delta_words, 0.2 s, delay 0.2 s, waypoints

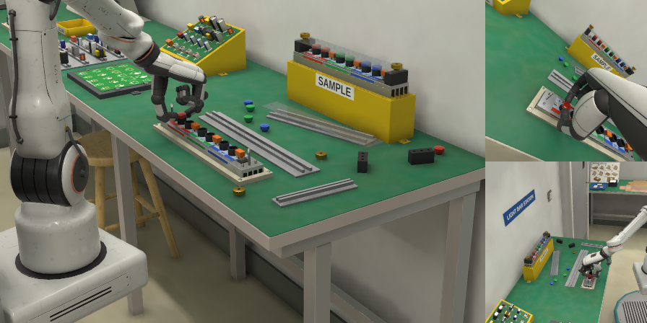R -160 649 1772, 5 100 2, 85 -5 52, 7, tips 24 46 154, 25 84 156, 9 64 89, -14 61 80, -31 59 72. Base. Camera 688, -1 39 92, 100 3 0

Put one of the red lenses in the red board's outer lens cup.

R right 1 tipleft 1 open 1t500499500i500501500m500500500r500500500l501499501 B501500500
